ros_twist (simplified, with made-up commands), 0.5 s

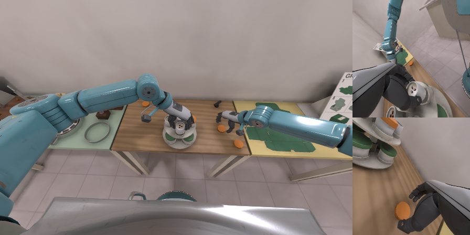R 502 -247 817, 0 0 -100, 86 50 0, 62, tips 15 8 124, 21 85 125, 4 85 125. L 409 -4 942, -1 0 -100, 0 100 0, 34, tips 15 -23 124, 22 -72 125, 4 -71 125. Base. Head 2 53. Camera 136 3 1372, 60 2 -80, 4 -100 0

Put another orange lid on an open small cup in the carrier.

right_twist: {linear: {x: 0.000, y: 0.000, z: -0.038}, angular: {x: 0.00, y: 0.00, z: 0.00}}
right_gripper: {position: 0.062}
right_thumb: {thumb_x: 0.000, thumb_y: 0.000, thumb_z: 0.000}
right_index: {index_x: 0.000, index_y: 0.000, index_z: 0.000}
right_middle: {middle_x: 0.000, middle_y: 0.000, middle_z: 0.000}
left_twist: {linear: {x: -0.001, y: 0.002, z: -0.033}, angular: {x: 0.00, y: -0.01, z: -0.01}}
left_gripper: {position: 0.019}
left_thumb: {thumb_x: 0.000, thumb_y: 0.000, thumb_z: 0.000}
left_index: {index_x: 0.000, index_y: 0.000, index_z: 0.000}
left_middle: {middle_x: 0.000, middle_y: 0.000, middle_z: 0.000}
cmd_vel: {linear: {x: 0.000, y: 0.000}, angular: {z: 0.000}}
head: {pan: 0.00, tilt: 0.00}
